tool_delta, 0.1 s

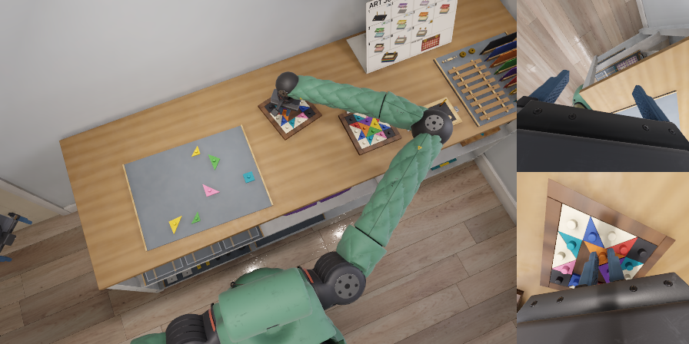R 98 1397 736, 1 100 0, -95 1 32, 17. L -752 1177 182, 0 100 0, 34 0 94, 110. Camera 2222, -1 95 32, 100 1 0

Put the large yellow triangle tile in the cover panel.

R500500498500500500509 L500500500
